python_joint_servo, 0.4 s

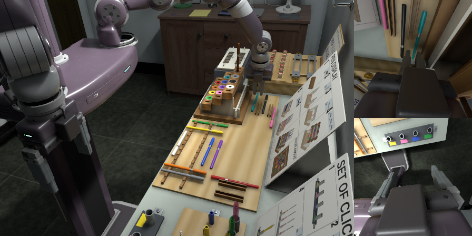R joints 39 2 15 135 0 29 -39, 251 -342 1094, 0 0 -100, 0 -100 0, 94. L joints 26 76 0 69 -16 32 -104, 512 444 858, 0 17 -99, -100 2 0, 16. Torso joints 816. Base. Camera 612 -634 1459, -33 76 -56, 93 35 -8
right.servo_j([0.678, 0.028, 0.266, 2.350, -0.002, 0.498, -0.677])
right.gripper.move(0.094)
left.servo_j([0.451, 1.333, -0.001, 1.199, -0.285, 0.554, -1.807])
left.gripper.move(0.016)
torso.move(0.816)
base.move(0.000, 0.000, 0.000)

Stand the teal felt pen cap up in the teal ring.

right.servo_j([0.679, 0.028, 0.266, 2.349, 0.000, 0.499, -0.680])
left.servo_j([0.446, 1.324, 0.019, 1.229, -0.301, 0.517, -1.783])
